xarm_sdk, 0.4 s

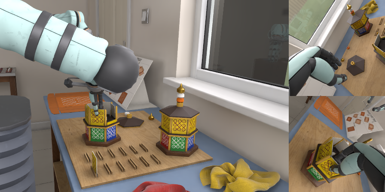R 389 73 133, 3 1 -100, 43 90 2, 0, tips 12 34 105, 17 48 105, 4 47 105. L 451 289 272, 0 0 -100, -91 42 0, 23, tips 13 -22 104, 17 -57 105, 4 -57 105. Base. Camera 172 -770 415, 41 88 -25, 91 -42 3
right.set_servo_cartesian([388.8, 72.8, 133.3, 179.0, 1.2, 154.4])
right.set_gripper_position(5)
right.move_thumb(12.4, 34.1, 104.8)
right.move_index(17.2, 47.6, 105.5)
right.move_middle(3.9, 46.7, 105.3)
left.set_servo_cartesian([450.9, 288.6, 271.8, -179.9, 0.0, -114.8])
left.set_gripper_position(239)
left.move_thumb(12.6, -21.6, 104.4)
left.move_index(17.5, -56.9, 105.3)
left.move_middle(3.5, -56.9, 105.2)
base.move(0.0, 0.0, 0.0)

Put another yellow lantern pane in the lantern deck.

right.set_servo_cartesian([388.1, 72.5, 150.4, 179.0, 1.2, 153.9])
right.set_gripper_position(208)
right.move_thumb(12.3, 22.6, 104.8)
right.move_index(17.3, 57.4, 105.3)
right.move_middle(3.9, 56.6, 105.2)
left.set_servo_cartesian([450.8, 288.5, 271.8, -179.9, 0.0, -114.8])
left.set_gripper_position(242)
left.move_thumb(12.6, -20.9, 104.3)
left.move_index(17.5, -57.0, 105.3)
left.move_middle(2.8, -57.0, 105.3)
base.move(0.1, 0.0, 0.0)
